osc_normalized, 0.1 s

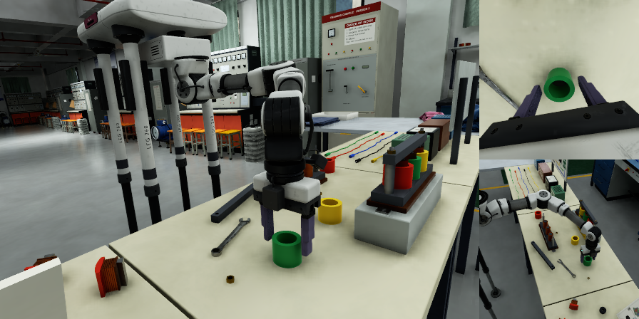R 812 -242 40, 0 0 -100, 100 2 0, 72. Base. Camera 1083 -609 312, -70 67 -25, 71 70 -7

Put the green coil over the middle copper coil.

[0.000, 0.000, 0.000, 0.000, 0.000, 0.000, -0.30, 0.000, 0.000, 0.000]
